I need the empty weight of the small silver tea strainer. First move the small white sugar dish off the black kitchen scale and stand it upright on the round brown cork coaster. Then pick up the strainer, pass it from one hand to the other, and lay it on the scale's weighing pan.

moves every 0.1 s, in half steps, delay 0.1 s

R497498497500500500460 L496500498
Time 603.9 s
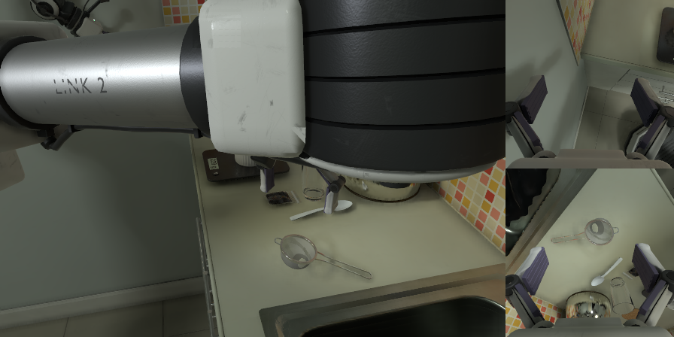C531 R515587371500600500416500555096e516514294 L407568529567567532540504408096e340468476

R497498497499498499460
R499498496499492499460
R497496497496484496460
R499496499496476493476 L499498499
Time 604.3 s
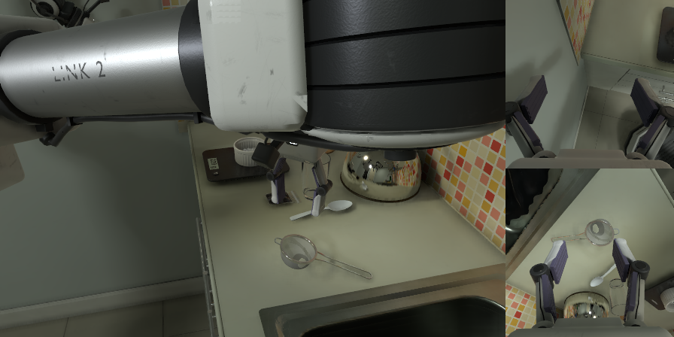C531 R515587371501600499414501552045e516510295 L406568529567567532540504408096e340468476

R496498501492468491500
R496500507492462491500
R494502511489460491500
R495502515490462493500
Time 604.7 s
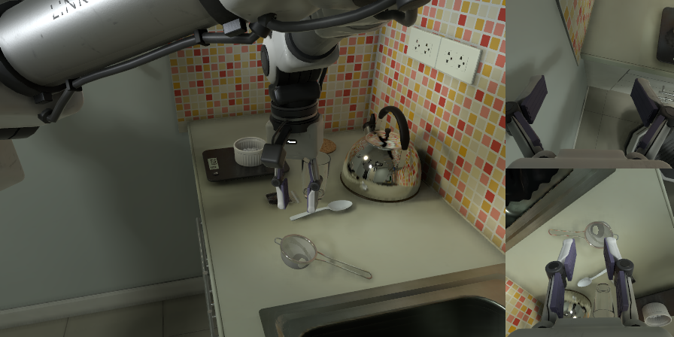C531 R515588372508600494405509530034e515495306 L407568529567567532540504408096e340468475

R492504518490462493500
R494506520490460493500
R494506522489460491500
R494506525490462493500
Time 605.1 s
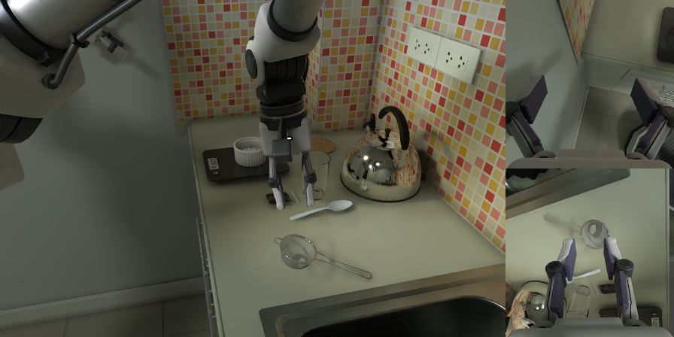C531 R515589376515598489401516502034e513480325 L407568529567567532540504408096e340468475

R494506528490462493500
R494508531489460491500
R496508534489460491500
R496508537490462490500
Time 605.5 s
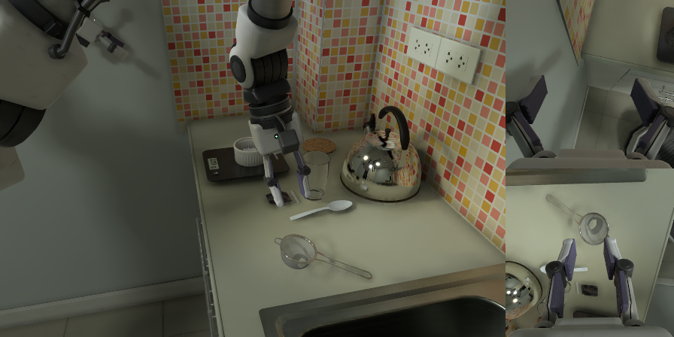C531 R514591382525596486406521474034e507471348 L407568529567567532540504408096e340467475

R496506537490462490500
R495506538489462488500
R496506540489462488500
R496506542489462488500
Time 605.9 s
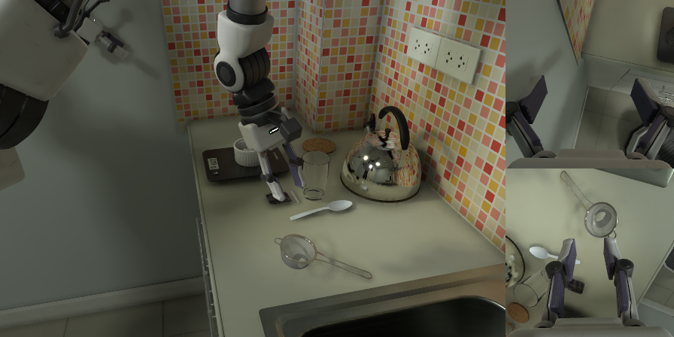C531 R513593390536592486418524448034e497468369 L407568529567567532540504408096e340467475

R497506544490462487500
R496506545490462487500
R495504544492462488500
R495504547490462487500
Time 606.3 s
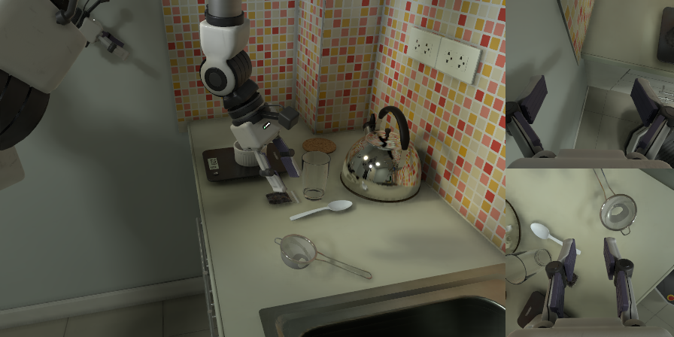C531 R513594400547588490437525426034e486469387 L406568529567567532540504408096e340467475

R495504547490462487500
R495504547490462487500
R493502548493462487500
R493504548492462486500
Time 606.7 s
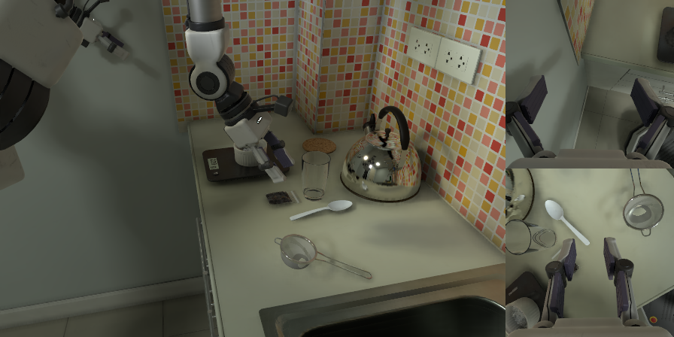C531 R511595410556583497462523411034e475472399 L406568529567567532540504408096e340467475

R493502551492462486500
R493504551492462486500
R492502552493462487500
R490504551493462487500
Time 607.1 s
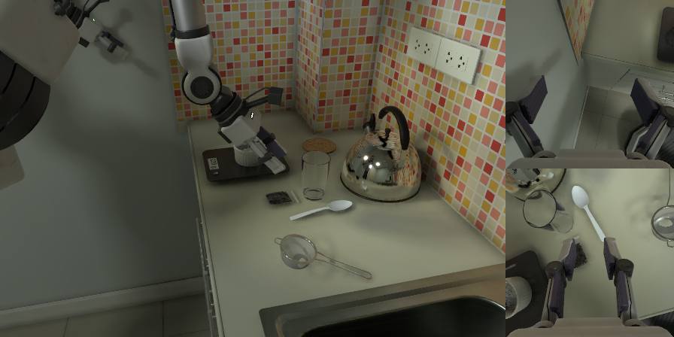C531 R510596421564577509489520403034e465476408 L406568529567567532540504408096e340467475

R490504551493460487500
R490504554495460486500
R490502554495460486500
R487504553496462487500
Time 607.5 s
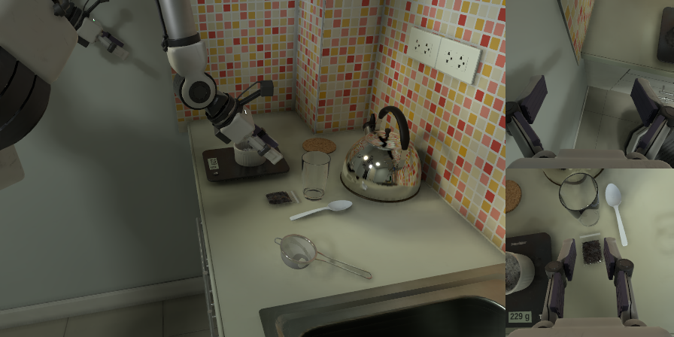C531 R508597432567571523518514403034e459481413 L406568529567567532540504408096e340467475

R486504555496462487500
R485504553498460486500
R483502555498460486500
R483502555498460486500
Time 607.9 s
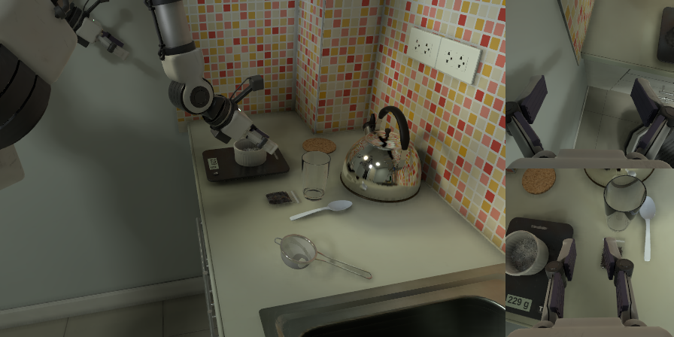C531 R505598443565566538544508411034e455485417 L406568529567567532540504408096e340467475

R482502553499462487500
R480502549500464486500
R483500538502472490500
R488500522502480493500
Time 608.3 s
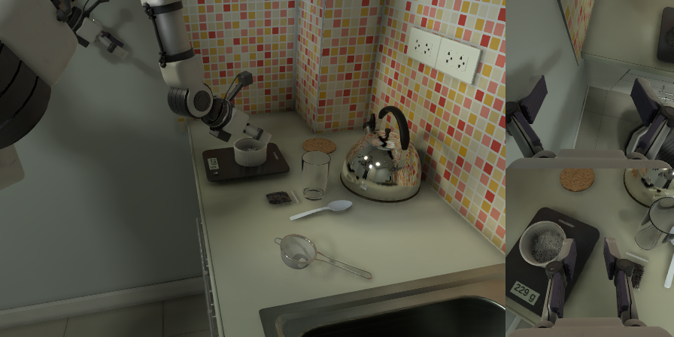C531 R501599455560560553566501425034e454489419 L406568529567567532540504408096e340467475

R494498511502488496500
hold
hold
hold
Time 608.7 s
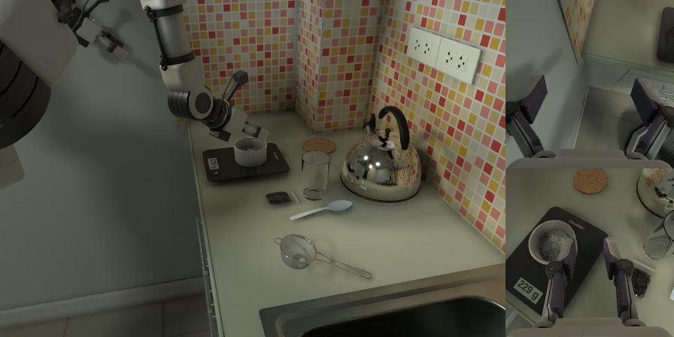C531 R499599457557559558571500430034e454490420 L406568529567567532540504408096e340467475

hold
hold
R502498496
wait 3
R500504503
R498512513
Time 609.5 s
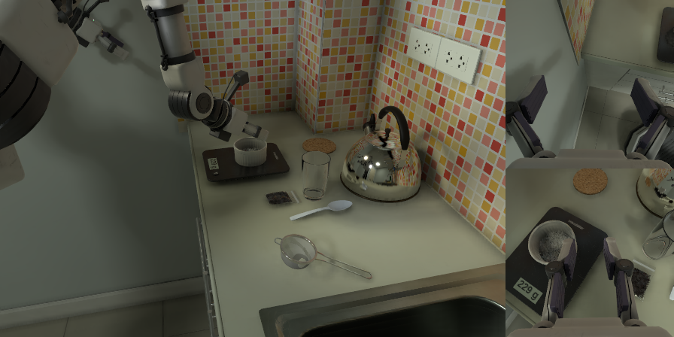C531 R500599457557559558571500430034e454490420 L406568529567567532540504408096e340467475

R498524530
R499534542
R500540544
R502540540500498503500
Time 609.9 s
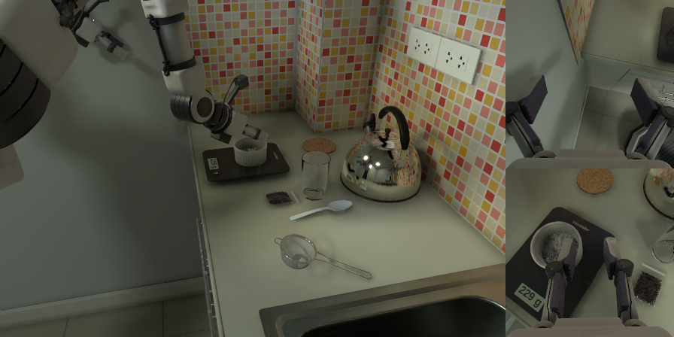C531 R499604463557558558571500430034e454495422 L406568529567567532540504408096e340467475

R506538527
R511536517
R514536512
R514534512
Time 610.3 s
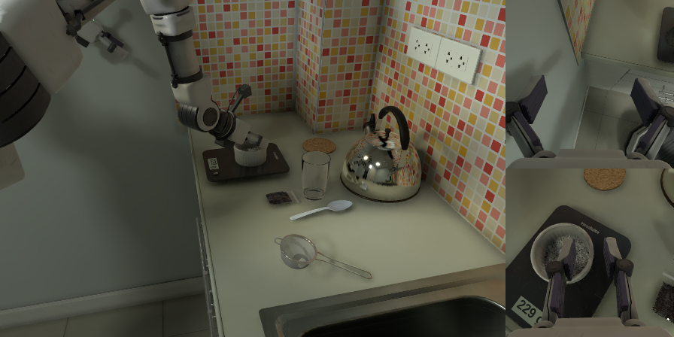C531 R501612470556559558572500430034e457503424 L406568529567567532540504408096e340467475

R511528509
R508518506
R504510502
hold
